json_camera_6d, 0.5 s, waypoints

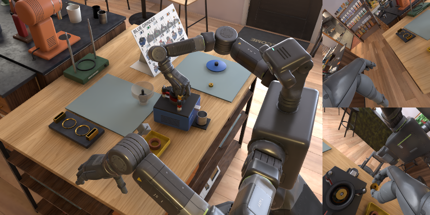R 86 -56 1417, 2 75 67, 87 31 -37, 16, tips 16 33 124, 23 63 125, 6 65 125, -10 42 56, -22 42 51. L -153 205 865, 2 73 68, 90 29 -34, 96, tips 15 12 123, 21 -106 124, 4 -106 125, -13 -107 122, -28 -104 102. Base. Camera 1142, -2 -73 -68
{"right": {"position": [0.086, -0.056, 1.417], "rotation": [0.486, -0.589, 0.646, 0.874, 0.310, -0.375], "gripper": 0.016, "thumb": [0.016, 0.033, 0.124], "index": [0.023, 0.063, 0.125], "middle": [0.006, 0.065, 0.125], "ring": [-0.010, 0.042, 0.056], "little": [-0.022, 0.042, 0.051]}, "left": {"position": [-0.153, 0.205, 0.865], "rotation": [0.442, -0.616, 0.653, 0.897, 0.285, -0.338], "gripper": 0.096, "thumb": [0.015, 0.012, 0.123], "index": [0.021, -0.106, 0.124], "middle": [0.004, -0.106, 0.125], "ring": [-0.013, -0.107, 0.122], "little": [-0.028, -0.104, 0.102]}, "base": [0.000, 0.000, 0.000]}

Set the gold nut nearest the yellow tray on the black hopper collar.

{"right": {"position": [0.082, -0.074, 1.423], "rotation": [0.278, -0.658, 0.700, 0.960, 0.171, -0.221], "gripper": 0.002, "thumb": [0.017, 0.046, 0.119], "index": [0.022, 0.056, 0.123], "middle": [0.006, 0.056, 0.122], "ring": [-0.010, 0.042, 0.057], "little": [-0.021, 0.042, 0.051]}, "left": {"position": [-0.153, 0.205, 0.865], "rotation": [0.442, -0.616, 0.652, 0.897, 0.286, -0.337], "gripper": 0.096, "thumb": [0.015, 0.012, 0.123], "index": [0.021, -0.106, 0.124], "middle": [0.004, -0.106, 0.125], "ring": [-0.013, -0.107, 0.122], "little": [-0.028, -0.104, 0.102]}, "base": [0.000, 0.000, 0.000]}
